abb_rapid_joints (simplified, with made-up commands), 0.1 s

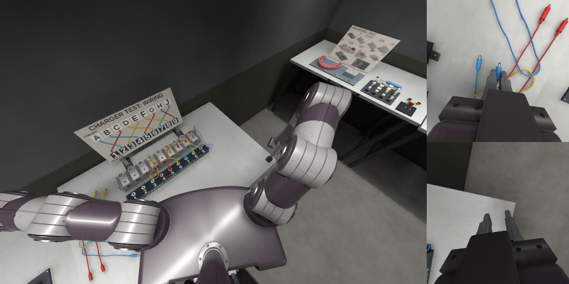R joints 37 23 43 109 0 -22 0, 365 -420 183, 37 -28 -89, -61 -80 0, 32. L joints 76 71 16 68 -13 43 160, 121 582 54, -22 -24 -95, -71 71 -1, 11. Torso joints 844. Base. Camera 9 -8 906, 52 -8 -85, -15 -99 0
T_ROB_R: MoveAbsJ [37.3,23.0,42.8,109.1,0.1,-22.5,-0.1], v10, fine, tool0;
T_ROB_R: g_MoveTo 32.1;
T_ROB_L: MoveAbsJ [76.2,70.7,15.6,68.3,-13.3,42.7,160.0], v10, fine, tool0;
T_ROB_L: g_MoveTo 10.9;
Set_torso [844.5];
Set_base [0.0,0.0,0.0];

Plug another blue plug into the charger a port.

T_ROB_R: MoveAbsJ [37.3,25.6,40.1,110.6,0.1,-23.9,-0.1], v150, fine, tool0;
T_ROB_L: MoveAbsJ [73.5,61.0,26.1,65.4,-6.2,35.8,148.5], v500, fine, tool0;
T_ROB_L: g_MoveTo 0.1;
Set_torso [848.9];
Set_base [0.0,-0.1,0.0];
